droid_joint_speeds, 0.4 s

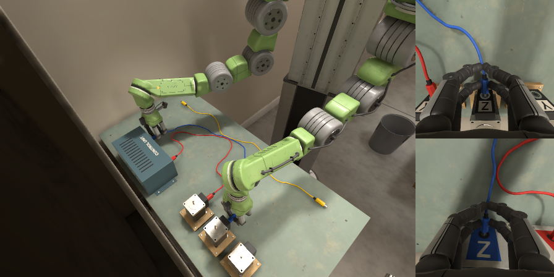R joints 36 5 59 38 135 128 13, 476 -484 52, 0 0 -100, 9 100 0, 0, tips 19 -2 146, 18 11 147, -18 13 146, -18 -12 145. L joints -20 20 44 36 136 125 52, 580 12 52, 0 0 -100, 25 97 0, 0, tips 19 2 147, 18 -11 147, -18 -12 146, -18 13 145. Torso joints 750. Base. Camera 844 163 814, -48 -44 -76, -60 79 -8

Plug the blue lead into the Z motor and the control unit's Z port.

[-0.04, 0.21, -0.17, -0.09, 0.04, -0.08, 0.08, 1.00, 0.000, 0.000, 0.000, 0.000, 0.000, 0.000, 0.000, 0.000, 0.000, 0.000, 0.000, 0.000, 0.01, 0.25, -0.21, -0.12, 0.07, -0.12, 0.06, 1.00, 0.000, 0.000, 0.000, 0.000, 0.000, 0.000, 0.000, 0.000, 0.000, 0.000, 0.000, 0.000, 0.000, -0.001, 0.000, -0.001]
